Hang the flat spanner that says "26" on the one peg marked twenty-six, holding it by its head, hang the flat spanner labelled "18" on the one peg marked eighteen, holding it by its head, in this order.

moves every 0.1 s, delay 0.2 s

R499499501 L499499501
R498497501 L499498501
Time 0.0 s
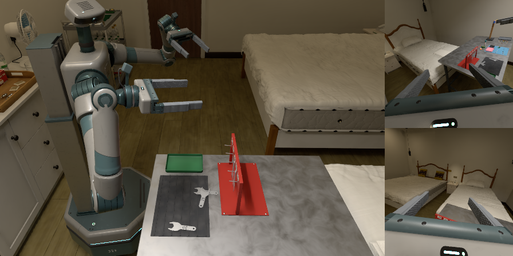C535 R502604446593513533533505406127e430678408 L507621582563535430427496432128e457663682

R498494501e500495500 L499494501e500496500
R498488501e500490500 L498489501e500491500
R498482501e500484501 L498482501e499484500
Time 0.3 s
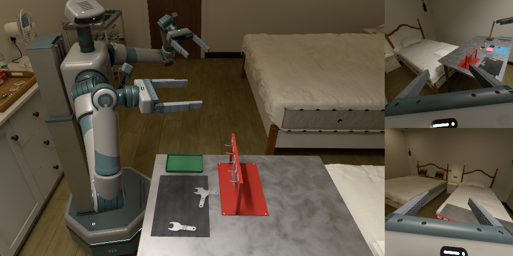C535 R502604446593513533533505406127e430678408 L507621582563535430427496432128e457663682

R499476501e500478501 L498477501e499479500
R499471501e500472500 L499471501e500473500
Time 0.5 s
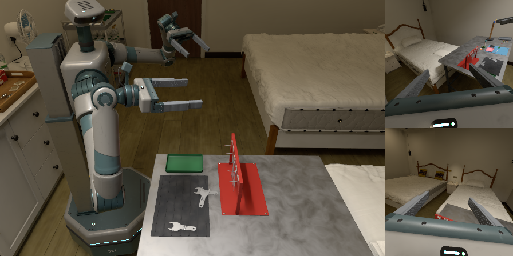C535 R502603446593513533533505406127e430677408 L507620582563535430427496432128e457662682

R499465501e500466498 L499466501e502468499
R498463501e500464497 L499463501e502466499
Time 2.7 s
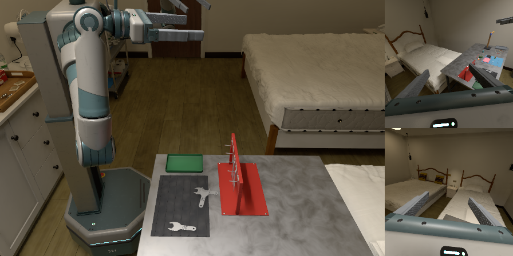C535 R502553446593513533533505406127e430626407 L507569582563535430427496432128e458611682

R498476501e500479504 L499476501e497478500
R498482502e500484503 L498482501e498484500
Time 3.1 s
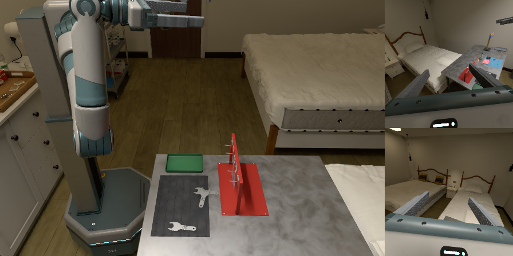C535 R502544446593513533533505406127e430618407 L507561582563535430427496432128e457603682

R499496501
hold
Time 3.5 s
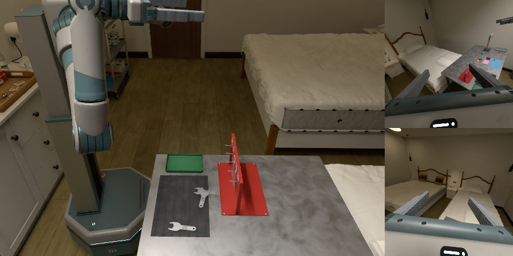C535 R502542446593513533533505406127e430616408 L507559582563535430427496432128e457601682

R500518501506500507492
R502539500513500514500
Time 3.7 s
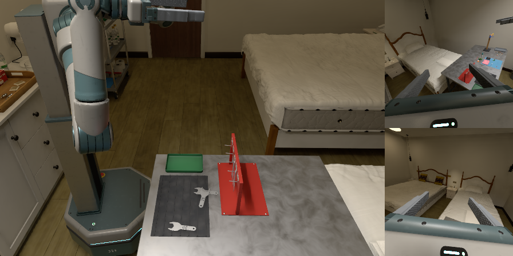C535 R502542446593513533533505406127e430616408 L507559582563535430427496432128e457600682

R504557499519501520493
R505573499525502526500
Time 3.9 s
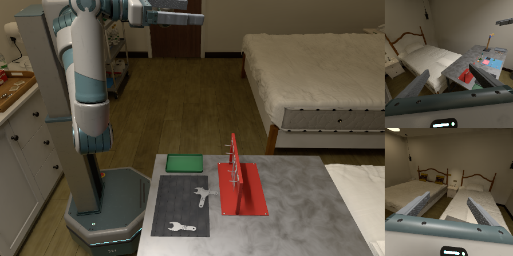C535 R502545446593515534533510406119e430617408 L507559582563535430427496432128e457600682

R506582499527503530493
R506586499527505532500
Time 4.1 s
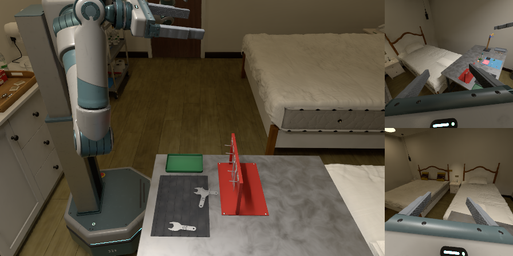C535 R503554446591521536531523408113e429621410 L507559582563535430427496432128e457600682

R505588499527507533493
R505588499526509534500
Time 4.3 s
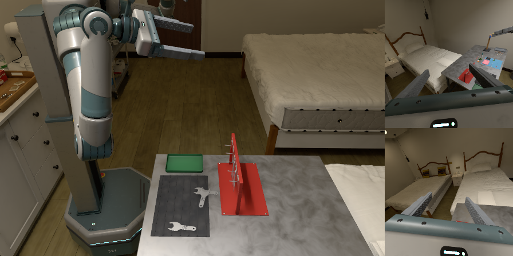C535 R504567446587530538524541412106e427627413 L507559582563535430427496432128e457600682

R504588498525510534494e466521508
R505588498524512534500e465515504
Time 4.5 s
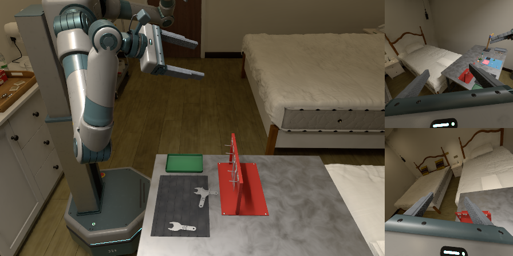C535 R506581445583539540513557419099e424633417 L507559582563535430427496432128e457600682

R504588497522514534493e469513504
R504587497521516535500e474508502
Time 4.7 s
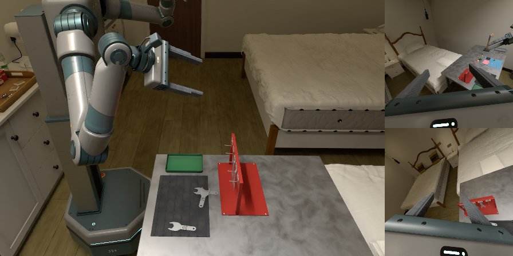C535 R507594445577548542497568427093e420637419 L507558582563535430427496432128e457600682

R504587497519517535493e474501497
R504587498518518535500e480499496
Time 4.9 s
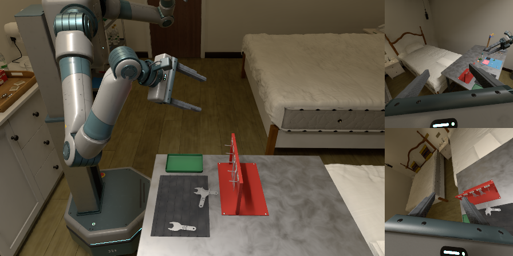C535 R508608444570557543479574437086e414640419 L507558582563535430427496432128e457600682

R503587497516520535494e488501499
R503587497515521535500e498504503
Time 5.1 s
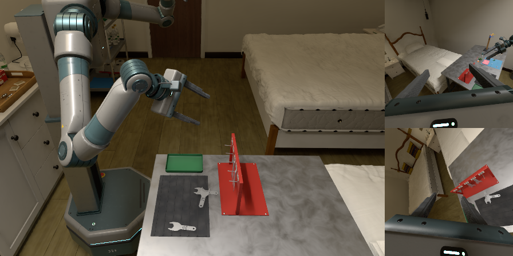C535 R509622444562565544460575447079e410641420 L507558582563535430427496432128e457600682

R503586496513523535493e506506506
R503586497511524534500e511507508
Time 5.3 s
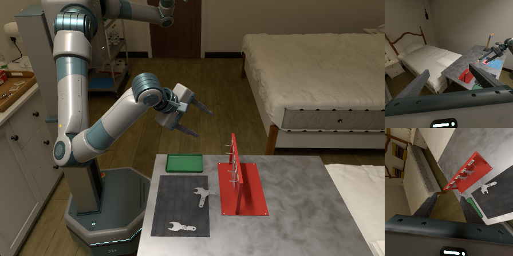C535 R509635443554572544441570459073e408641419 L507559582563535430427496432128e457600682

R503585497509525534494e516508510
R503585497507525534500e521508511
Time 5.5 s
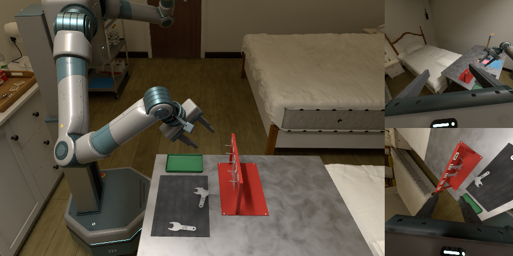C535 R510649443545578544425560472066e408641420 L507558582563535430427496432128e457600682

R503584496506526534494e526508514
R502582496504526533500e529508516
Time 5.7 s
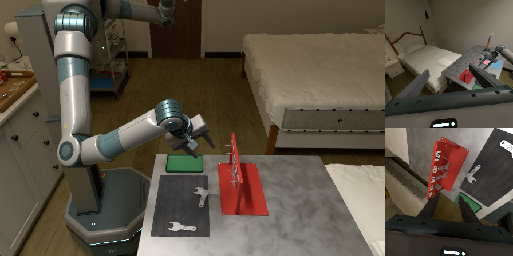C535 R511662442536583543412546486060e410643421 L507559582563535430427496432128e457600682

R502577496502525530500e531508517
R501562497500521524500e527507516
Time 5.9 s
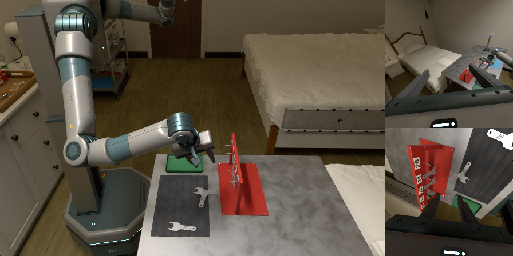C535 R512676441526587542404529499054e413644423 L507558582563535431427496432128e457600682

R501545498499515518500
R500525499498509511500
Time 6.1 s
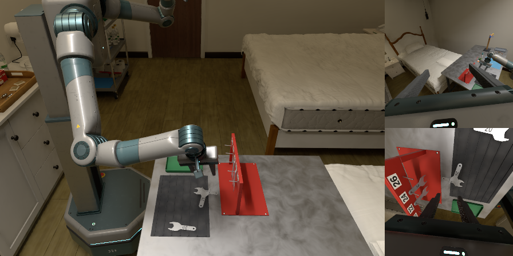C535 R512688441517590541402512513054e418645426 L507558582563535430427496432128e457600682

R499512500499505505497
hold
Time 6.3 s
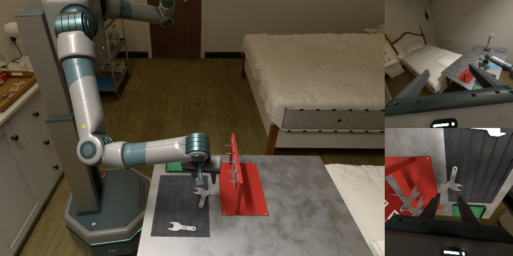C535 R513695440511591539402503521054e421646428 L508559582563535430427496432128e457600682

hold
hold
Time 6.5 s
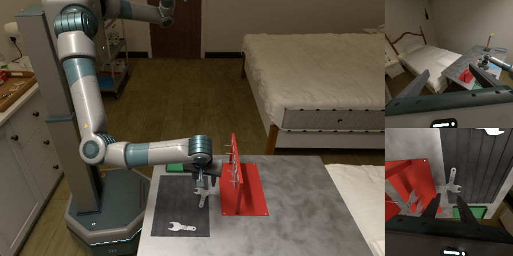C535 R513697440509592539403500523051e423646429 L507558582563535430427496432128e457600682

hold
hold
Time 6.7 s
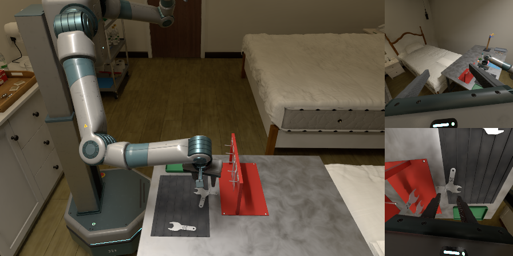C535 R513697440510592538403500524051e423647429 L507558582563535430427496432128e457600682

hold
hold
hold
R498497501
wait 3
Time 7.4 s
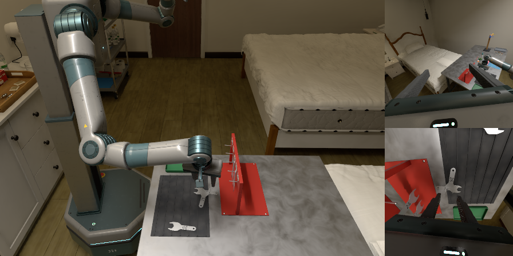C535 R513697440510592538403500524051e423647429 L507558582563535430427496432128e457600682

hold
R499509501499500500489
R499518501
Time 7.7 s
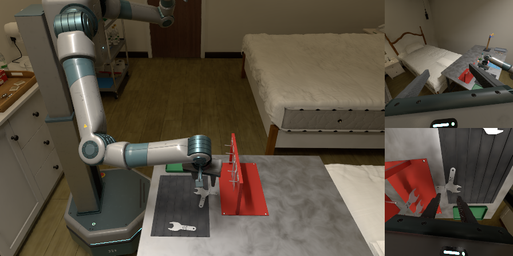C535 R512697440510592538403500524051e423647429 L507558582563535430427496432128e457600682

R499525501
R499524501500500500500
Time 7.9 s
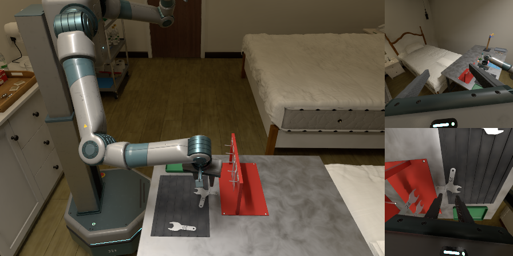C535 R512698440510592538403500524040e423647429 L507558582563535430427496432128e457600682

R499519500
R499513500
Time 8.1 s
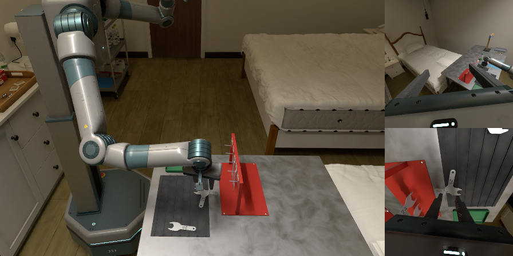C535 R512702440509592538403500523040e422647430 L507558582563535430427496432128e457600682

R499507500
R499504501
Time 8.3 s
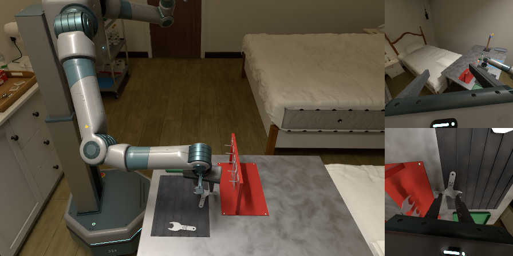C535 R512706440509592538403500523040e422648431 L507558582563535430427496432128e457600682

hold
hold
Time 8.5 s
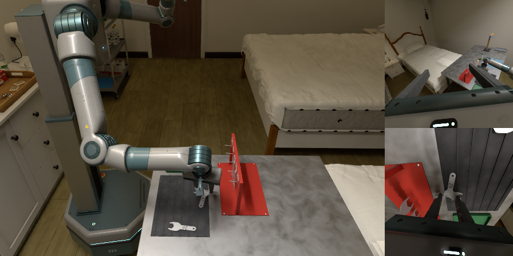C535 R512707440509592538403500524040e422648431 L507558582563535430427496432128e457600682

hold
R499499500500500500494
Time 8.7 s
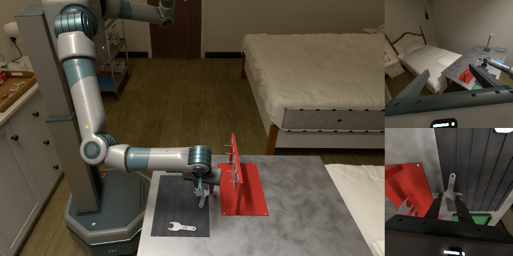C535 R512707440509592538403500524040e422649431 L507558582563535430427496432128e457600682

hold
hold
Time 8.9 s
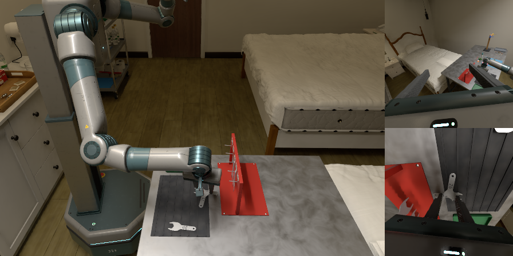C535 R512707440509592538403500524036e422649431 L507558582563535430427496432128e457600682

R499498501
hold
R499499501
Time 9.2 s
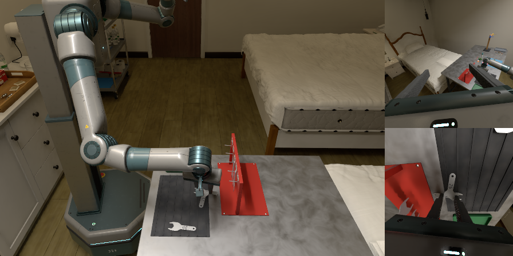C535 R512707440509592538403500524034e422649431 L507558582563535430427496432128e457600682

R499500501500500500465
hold
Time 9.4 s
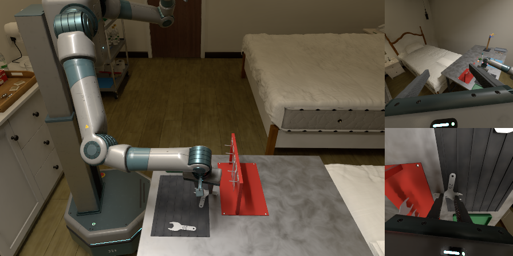C535 R512707440509592538403500524034e422648431 L507558582563535430427496432128e457600682

hold
hold
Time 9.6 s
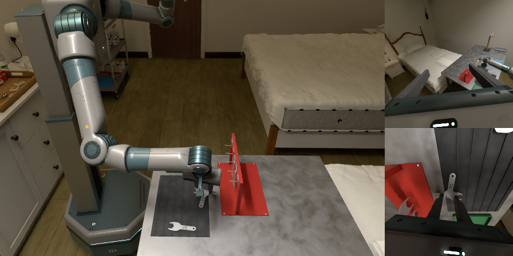C535 R512707440509592538403500524033e422649431 L507558582563535430427496432128e457600682

hold
hold
R498496501
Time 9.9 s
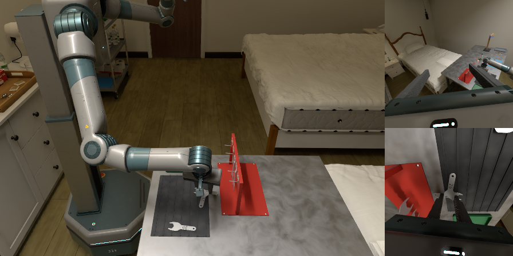C535 R513707440509592538403500524032e423648431 L507558582563535430427496432128e457600682

R498491501
R499483500499499498500
R500477499498496496500
